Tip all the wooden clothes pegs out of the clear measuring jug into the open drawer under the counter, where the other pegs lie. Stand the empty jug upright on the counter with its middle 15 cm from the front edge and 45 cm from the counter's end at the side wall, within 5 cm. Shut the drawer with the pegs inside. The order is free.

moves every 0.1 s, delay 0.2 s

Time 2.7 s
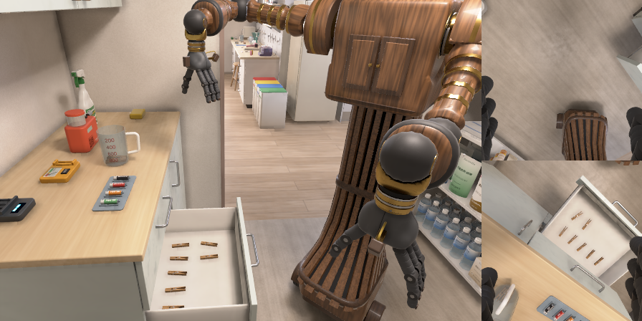C527 R462573523500600500577500436126t500425645i523574647m500574647r477574647e498505600 L563608354500600500423500564126t500576645i523426647m500426647r477426647e616569418

hold
R500502500 L500502500
R500509500e500509500 L500509500e500509500
R500517500e500520500 L500517500e500518500
R500522500e500523500 L500522500e500522500
R500521500e500521500 L500520500e500521500
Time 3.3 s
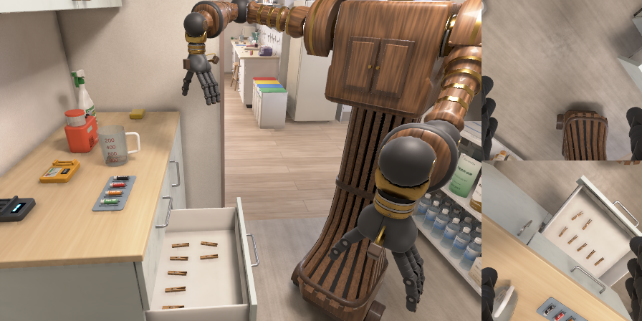C527 R462576523500600500577500436126t500425645i523574647m500574647r477574647e498507600 L563612354500600500423500564126t500576645i523426647m500426647r477426647e616570418

R501516500e500518500 L500516500e500519500
R501508500e500510500 L500508500e500511500
hold
hold
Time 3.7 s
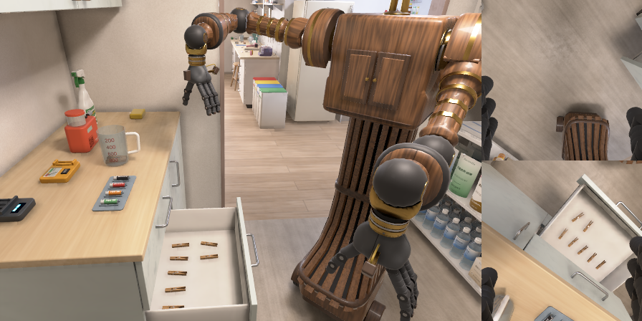C527 R462585523500600500577500436126t500425645i523574647m500574647r477574647e498516600 L563620354500600500423500564126t500576645i523426647m500426647r477426647e616580418

L501500501
hold
hold
R499500501499502499500
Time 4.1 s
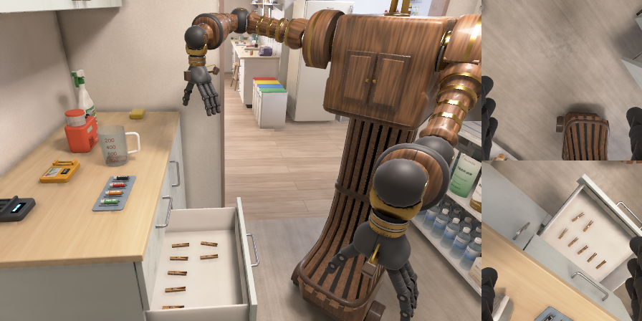C527 R462585523500600500577500436126t500425645i523574647m500574647r477574647e498517600 L563620354500600500423500564126t500576645i523426647m500426647r477426647e616581418

R497500501498504498500
R493503501497508496500
R490505502496512494500
R486507501493517491500
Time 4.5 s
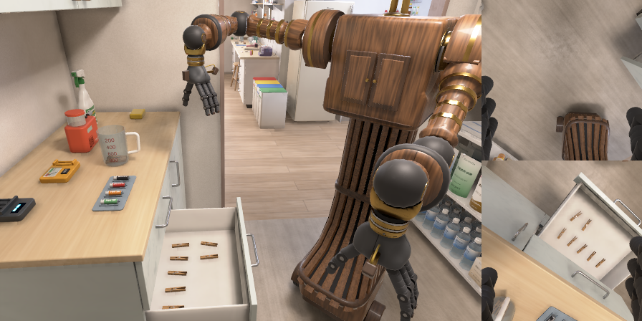C527 R461585523502600498574497433126t500425645i523574647m500574647r477574647e498519601 L563620354500600500423500564126t500576645i523426647m500426647r477426647e616581418

R482509501490522489500
R479510503489524488500
R478510503489525487500e500513503
R477510503488526487500e501512502
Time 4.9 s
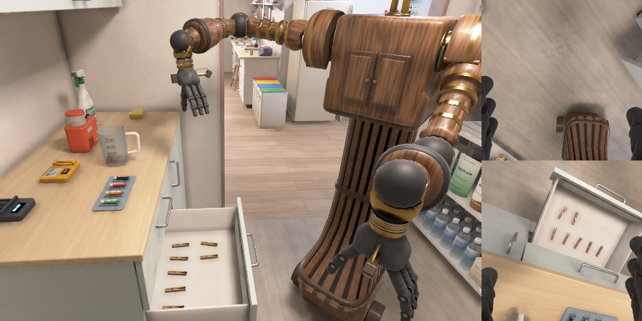C527 R453589523516597480545475415126t500425645i523574647m500574647r477574647e498524601 L563620354500600500423500564126t500576645i523426647m500426647r477426647e616581418

R476510502487527488500e500515501
R475510503487527488500e501515503
R475511504486526488500e501513502
R473511505485526488500e502510502
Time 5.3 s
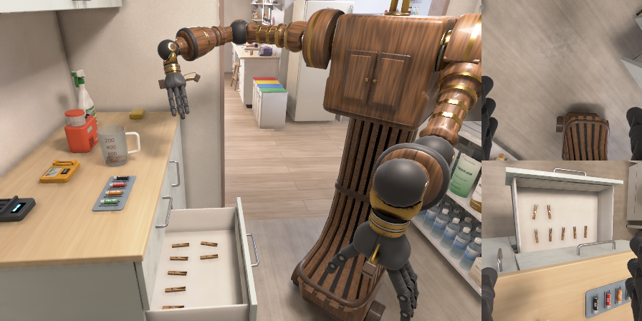C527 R444593524522588458507455411126t500425645i523574647m500574647r477574647e498528601 L563620354500600500423500564126t500576645i523426647m500426647r477426647e616580418

R472511507486527489500
R471511508485527489500
R472510509484527489500
R472511511484527488500
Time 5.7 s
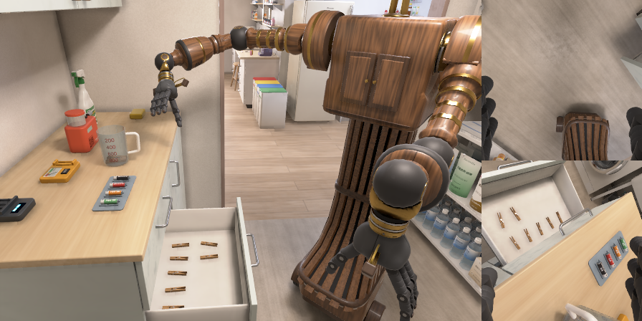C527 R432597526514572432463440429126t500425645i523574647m500574647r477574647e498534602 L563620354500600500423500564126t500576645i523426647m500426647r477426647e616581418

R472512512484527488500
R472513512483527489500
R473513513483527489500
R474513514482527488500
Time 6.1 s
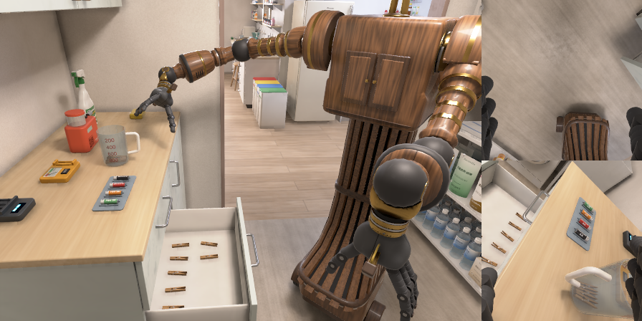C527 R417603531490549413426438474126t500425645i523574647m500574647r477574647e502548604 L563620354500600500423500564126t500576645i523426647m500426647r477426647e616581418

R475514514481526487500
R477515513481525487500
R478516511480525486500
R480516509480524486500 L500500500
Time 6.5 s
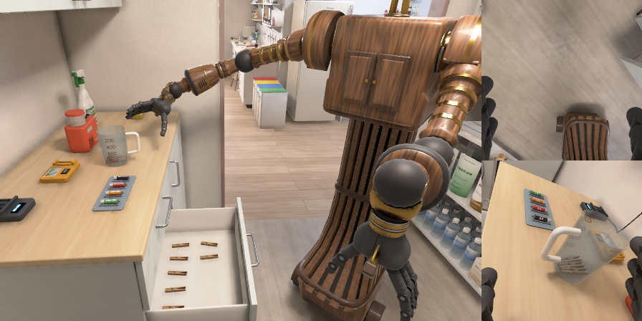C527 R405609537462529412414454522126t500425645i523574647m500574647r477574647e506560603 L563620354500600500423500564126t500576645i523426647m500426647r477426647e616581418

R483516507480522486500
R487515504483519487500
R490513501486515489500
R494509499489510492500
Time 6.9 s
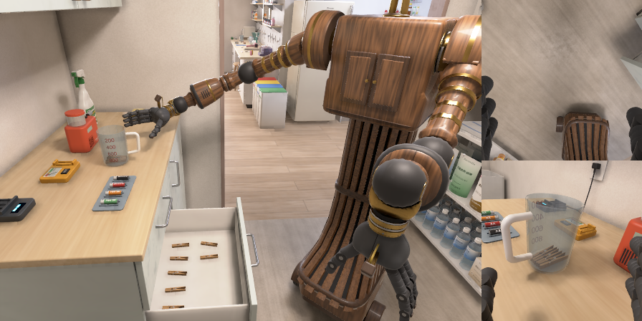C527 R398615541441516421420482557126t500425645i523574647m500574647r477574647e509569601 L563620354500600500423500564126t500576645i523426647m500426647r477426647e616581418

R496506499493506496500
R498503500497503498500
R500500500499501499500
R501499501
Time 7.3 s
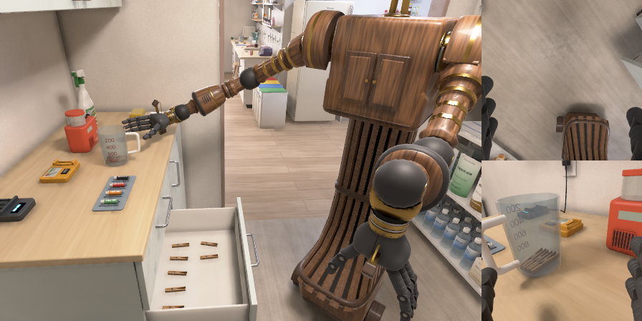C527 R395619541432512428427500569126t500425645i523574647m500574647r477574647e511576598 L563620354500600500423500564126t500576645i523426647m500426647r477426647e616581418

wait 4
R500499501
hold
hold
R498500497500501500500
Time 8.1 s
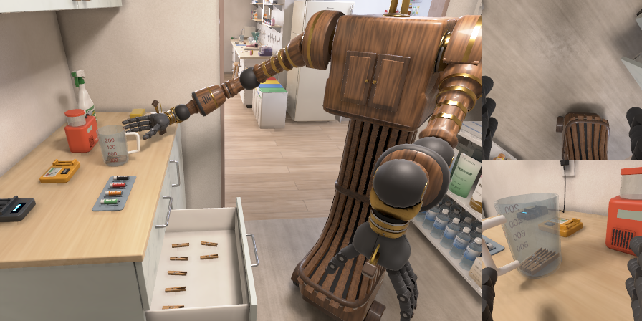C527 R395619541432512428427500569126t500425645i523574647m500574647r477574647e511575598 L563620354500600500423500564126t500576645i523426647m500426647r477426647e616581418

R496500494
R493500488
R490499484
R490499483
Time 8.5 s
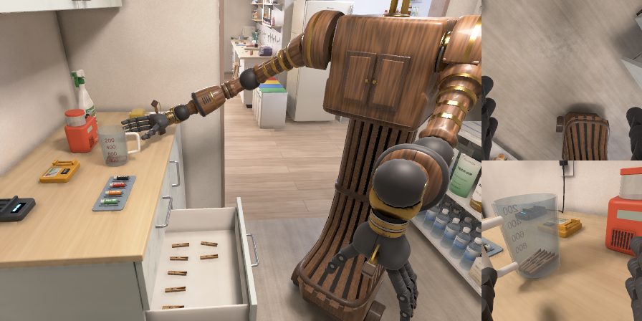C527 R394619540431512429428500569126t500425645i523574647m500574647r477574647e511576597 L563620354500600500423500564126t500576645i523426647m500426647r477426647e616581418

R494500485
R498499488
R502499490
R503499491
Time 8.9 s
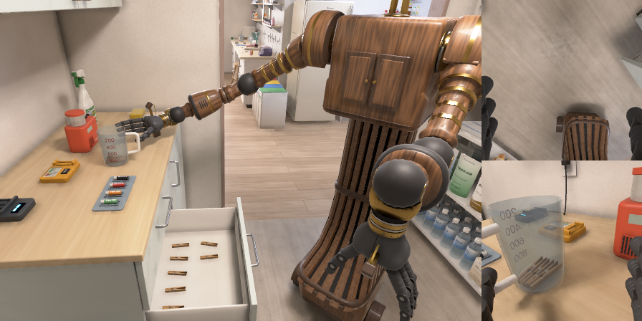C527 R390619533431512428428500569126t500425645i523574647m500574647r477574647e508580589 L562620354500600500423500564126t500576645i523426647m500426647r477426647e616581418

R503500491
R503499490
R502499491
R502499491
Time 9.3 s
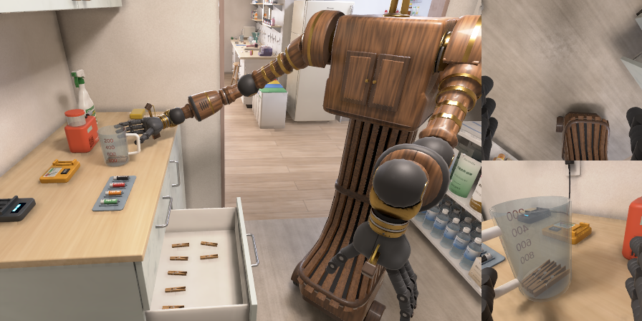C527 R391619528431512429428500569126t500425645i523574647m500574647r477574647e509581589 L563620354500600500423500564126t500576645i523426647m500426647r477426647e616581418

R502499490
R502500490
R502500490
R501500491
